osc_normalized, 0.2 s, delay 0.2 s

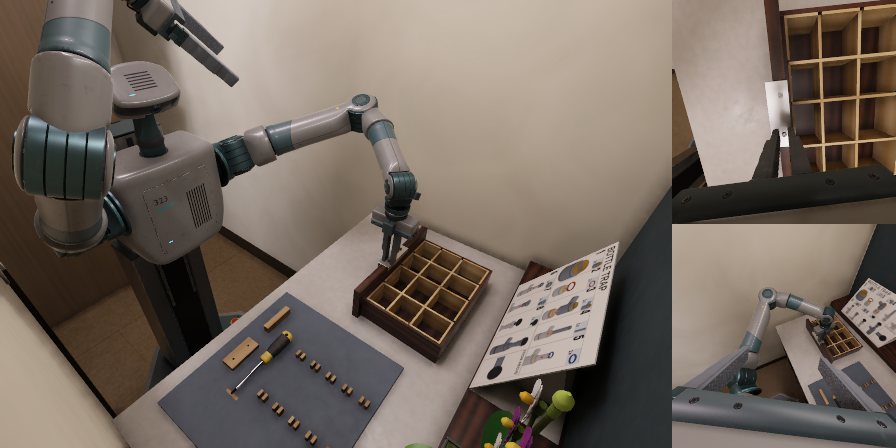R 276 90 677, 18 67 -72, 84 -48 -24, 128. L 603 342 122, 0 0 -100, 100 -2 0, 15. Base. Camera 914 -410 849, -45 66 -60, 81 58 3

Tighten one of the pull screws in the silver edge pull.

[0.000, 0.000, 0.000, 0.000, 0.000, 0.000, -1.00, 0.000, 0.000, 0.000, -0.002, -0.004, -0.459, 1.00, 0.000, 0.000, 0.000]
